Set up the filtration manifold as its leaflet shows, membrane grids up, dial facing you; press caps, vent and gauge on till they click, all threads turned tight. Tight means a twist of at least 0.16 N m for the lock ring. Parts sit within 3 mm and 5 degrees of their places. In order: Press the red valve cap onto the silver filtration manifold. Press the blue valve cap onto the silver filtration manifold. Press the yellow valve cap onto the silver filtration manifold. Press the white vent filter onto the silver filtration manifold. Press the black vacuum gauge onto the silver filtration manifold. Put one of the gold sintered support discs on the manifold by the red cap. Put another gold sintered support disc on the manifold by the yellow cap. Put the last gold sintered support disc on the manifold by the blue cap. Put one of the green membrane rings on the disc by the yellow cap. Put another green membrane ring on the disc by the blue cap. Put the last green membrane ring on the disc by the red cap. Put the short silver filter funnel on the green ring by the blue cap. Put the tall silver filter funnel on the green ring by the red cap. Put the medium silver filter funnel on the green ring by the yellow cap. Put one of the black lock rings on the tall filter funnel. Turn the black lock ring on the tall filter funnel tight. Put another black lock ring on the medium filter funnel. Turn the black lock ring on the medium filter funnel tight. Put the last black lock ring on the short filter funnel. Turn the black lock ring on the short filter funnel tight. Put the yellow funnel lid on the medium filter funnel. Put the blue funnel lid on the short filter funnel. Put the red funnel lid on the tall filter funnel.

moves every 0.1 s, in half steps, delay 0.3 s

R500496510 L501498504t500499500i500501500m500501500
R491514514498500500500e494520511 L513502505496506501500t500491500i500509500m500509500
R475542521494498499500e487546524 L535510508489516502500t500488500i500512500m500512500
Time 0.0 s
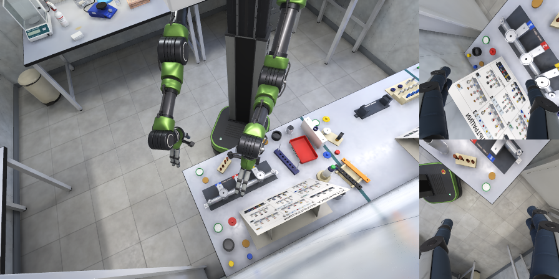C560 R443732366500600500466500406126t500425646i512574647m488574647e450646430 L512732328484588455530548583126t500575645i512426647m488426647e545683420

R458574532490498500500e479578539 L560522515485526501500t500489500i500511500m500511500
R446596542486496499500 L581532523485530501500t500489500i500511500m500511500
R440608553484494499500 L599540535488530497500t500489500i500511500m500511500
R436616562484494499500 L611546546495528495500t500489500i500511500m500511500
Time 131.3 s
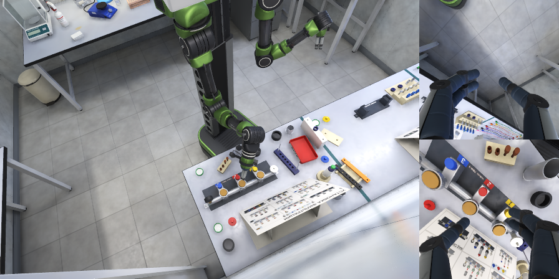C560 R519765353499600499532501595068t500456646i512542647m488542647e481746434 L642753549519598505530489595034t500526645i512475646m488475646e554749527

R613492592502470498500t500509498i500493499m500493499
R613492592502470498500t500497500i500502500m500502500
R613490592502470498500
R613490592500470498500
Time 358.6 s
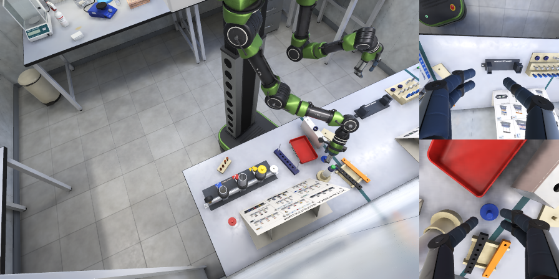C560 R627792378500600500547500588038t500472645i512527647m488527646e558723429 L678737472517598489592488537049t500533645i512468647m488468646e600735519

R498516498t500505500i500495500m500496500
Rt500505500i500495500m500496500
R498502502t500505500i500495500m500496500
Rt500505500i500495500m500496500
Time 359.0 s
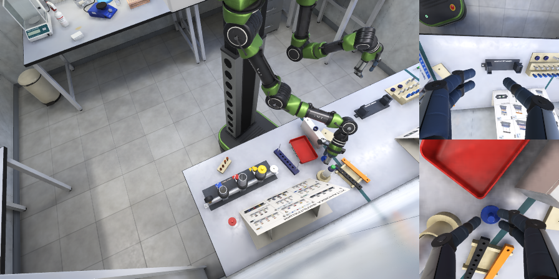C560 R627796377500600500547500588028t500478645i512522647m488523646e558722428 L678737472517598489592488537049t500533645i512468647m488468646e600735519

Rt500505500i500495500m500496500
Rt500505500i500495500m500496500
Rt500505500i500495500m500496500
Rt500505500i500495500m500496500
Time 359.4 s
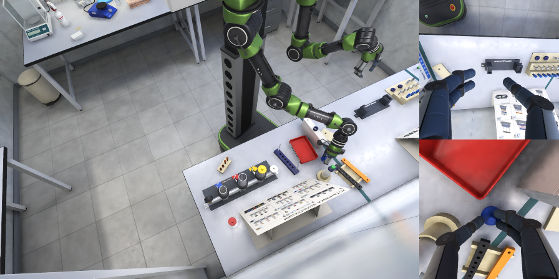C560 R627797377500600500547500588016t500484645i512516647m488518646e559722428 L678737472517598489592488537049t500533645i512468647m488468646e600735519

Rt500501500i500499500m500496500
Rt500499500m500496501
Rt500503499i500497499m500499500
Rt500507498i500495498m500498499
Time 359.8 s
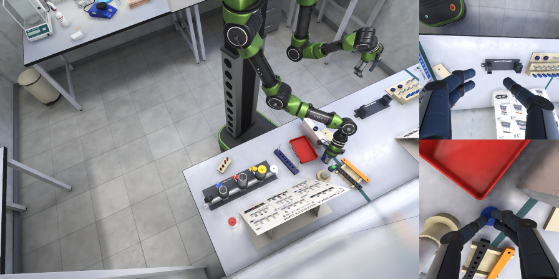C560 R627797377500600500547500588007t500489646i512512647m488514646e559722428 L678737472517598489592488537049t500533645i512468647m488468646e600735519

R498496500t500509497i500494498m500498498
R496480499i500494498m500496498
R492458498500502500500m500495498
R480428496500506500500t500505498m500494498
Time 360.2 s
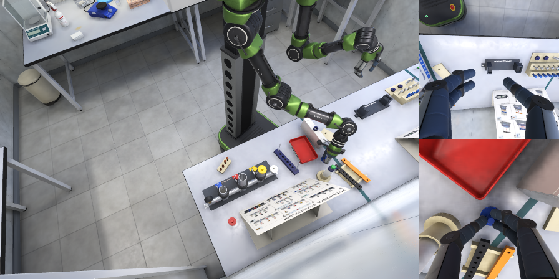C560 R627797377500600500547500588006t500489646i512511647m488513647e559722428 L678737472517598489592488537049t500533645i512468647m488468646e600735519

R465406491500510500500
R441396481500514500500
R422396473500514500500t500506497i500494498
R403402467500514500500t500507497m500493497
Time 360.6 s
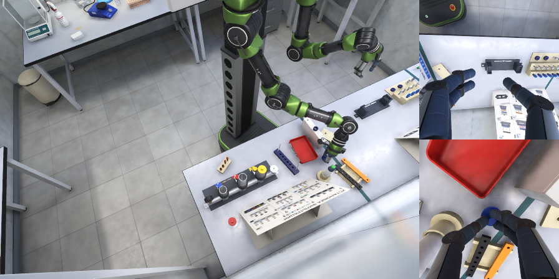C560 R626793377500600500548500588004t500491645i512510647m488514647e557723429 L678738472517598489592488537049t500533645i512468647m488468646e600735519

R391410464500514500500t500508497i500493498m500492497
R383422463500514502500
R378430460500514502500
R376438459500516502500
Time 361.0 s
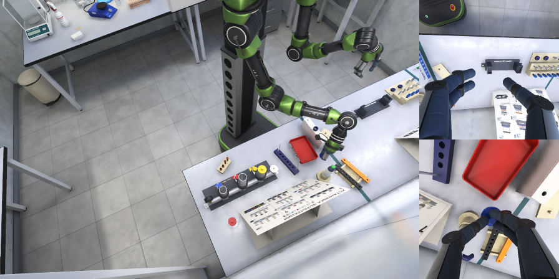C560 R616777373501600500554500584003t500491645i512510647m488513647e550726430 L678737472517598489592488537049t500533645i512468647m488468646e600735519

R372444456500516500500
R370448458500516500500
R368452457500514500500
R368454457500514502500
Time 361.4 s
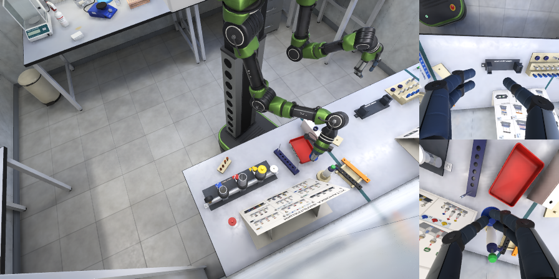C560 R598765367501600500560500580003t500491645i512509647m488513646e540730430 L678737472517598489592488537049t500533645i512468647m488468646e601735519

R368454457500514502500
R370456456500514502500
R370456456500514502500
R370456456500514502500
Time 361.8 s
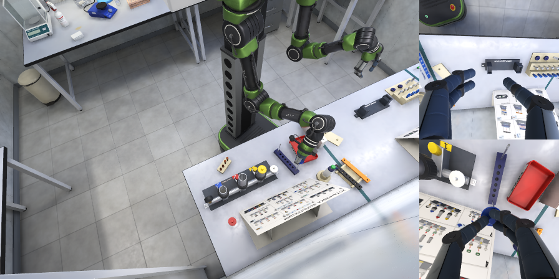C560 R578758360501600500566499575003t500491645i512509647m488513646e532732431 L678737472517598489592488537049t500533645i512468647m488468646e601735519

R368456457500514502500
R368456457500516502500
R366458457500516502500
R366460455500516500500
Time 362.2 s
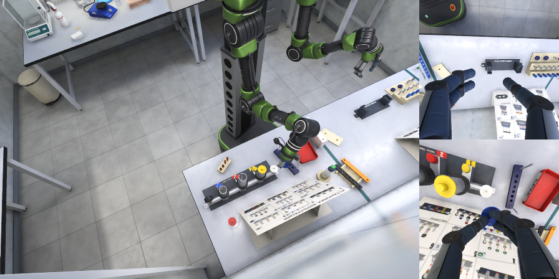C560 R558751353501600500572499570003t500491645i512509647m488513646e527732430 L678737472517598489592488537049t500533645i512468647m488468646e601735519

R366462455500514500500
R366466455500514500500t500505498i500497498m500494498
R364472457500514502500
R364480457500514502500i500496498
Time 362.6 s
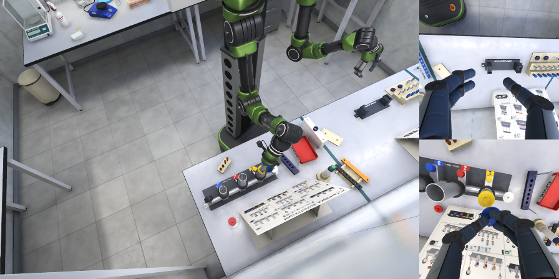C560 R538745346500600500577499563003t500491645i512509647m488513646e524732427 L678737472517598489592488537049t500533645i512468647m488468646e601735519

R364490457500514502500
R366504457498514502500
R368518457498514502500m500493497
R381542462498516502500t500507497i500495498
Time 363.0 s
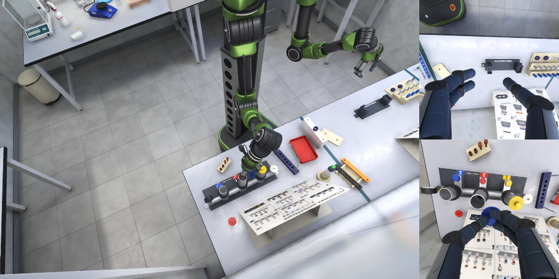C560 R517740339501600501582499557003t500491645i512509646m488513646e520730421 L678737471517598489592488537049t500533645i512468647m488468646e601735519

R400560468500516502500i500494498m500492497
R429574479500516502500
R455574488500514500500
R477562495498512500500
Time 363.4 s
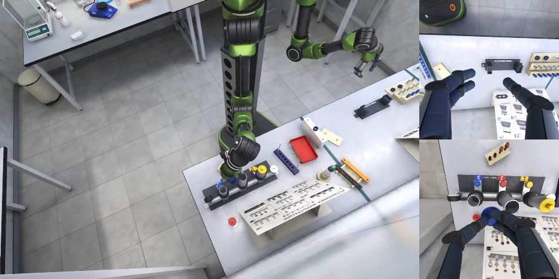C560 R497742332501600500586499551003t500491645i512509646m488513646e514729416 L678737471517598489592488537049t500533645i512468647m488468646e601735519

R488548499t500506497i500496498m500493497
R494528501498506502500t500505498i500497499m500494498
hold
hold
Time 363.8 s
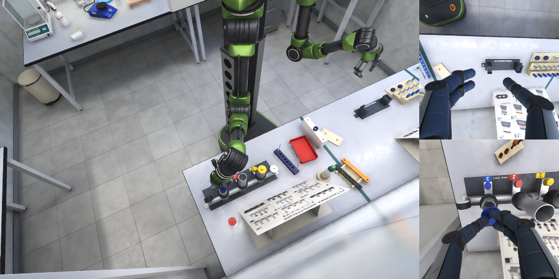C560 R487753329501600501590499544003t500491645i512509647m488513646e512729416 L678737471517598489592488537049t500533645i512468647m488468646e601735519

hold
hold
hold
hold
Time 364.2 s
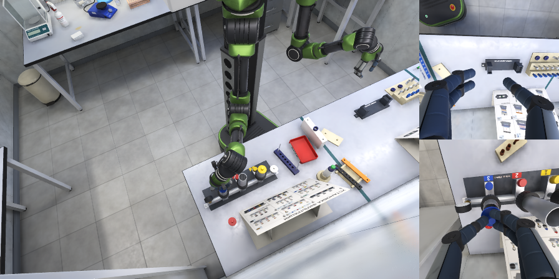C560 R487757328500600500591500542003t500491645i512509647m488513646e512729417 L678737471517598489592488537049t500533645i512468647m488468646e601735519

R501498504
hold
R503496505
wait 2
R500498502
hold
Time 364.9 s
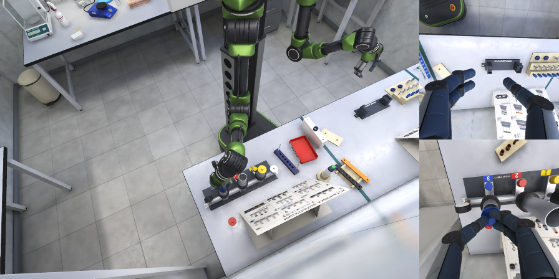C560 R487757329500600500591500542003t500491645i512509647m488513646e512729417 L678737471517598489592488537049t500533645i512468647m488468646e601735519

hold
R498510502502500498500
R498520502504500499500
R498530502
R498534502
R499530504
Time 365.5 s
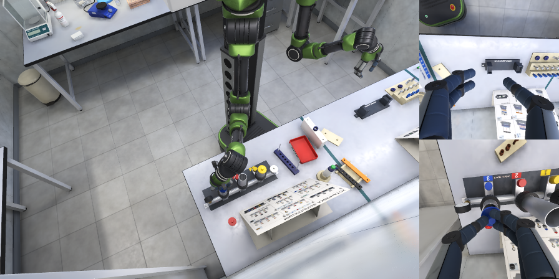C560 R487758329500600500591500542003t500491645i512509647m488513646e512729417 L678737471517598489592488537049t500533645i512468647m488468646e601735519

R499524504
hold
hold
hold
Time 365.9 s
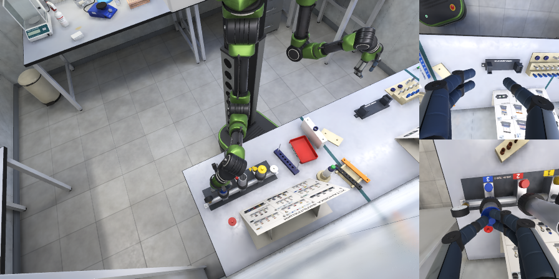C560 R487763328500600502591499542003t500491645i512509647m488513646e512730418 L678737471517598489592488537049t500533645i512468647m488468646e601735519

Rt500504499i500497499m500495498
R500500502500498500500t500501500i500499500m500498500
Rt500499500i500501500m500501500
Rt500498500i500502500m500502500
R500500502t500497500i500504500m500504500
R500498502500498500500t500496500i500505500m500505500
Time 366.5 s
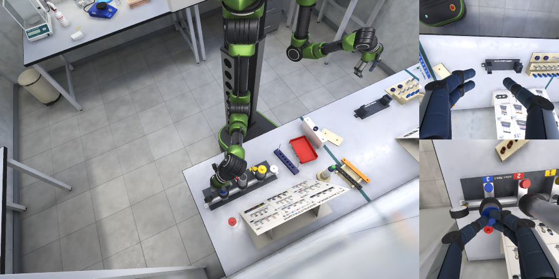C560 R487764329500600502591499542004t500490646i512509647m488513646e512730418 L678737471517598489592488537049t500533645i512468647m488468646e601735519

R500492502t500488500i500514500m500513500
R500484502i500511500m500510500
R500478502m500504500
R500474502t500496500i500503500m500499500
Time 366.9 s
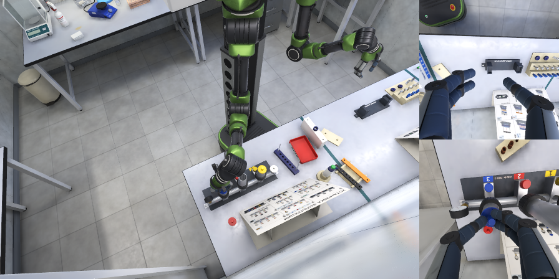C560 R487764329500600502591499542010t500487646i512512647m488517646e512730418 L678737471517598489592488537049t500533645i512468647m488468646e601735519

R500480502500498500500
R500486502
hold
hold
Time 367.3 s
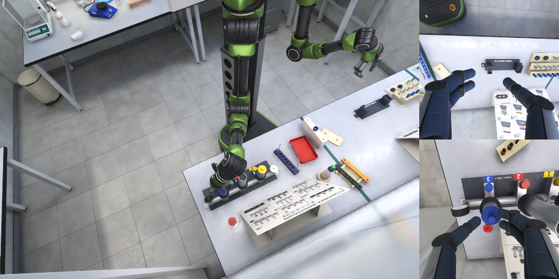C560 R487762328500600502590499543030t500477646i512523647m488524646e512730418 L678737471517598489592488537049t500533645i512468647m488468646e601735519

hold
R502480500498498500500t500496500i500504500m500504500
R503466495498492500500
R509464475498482500500
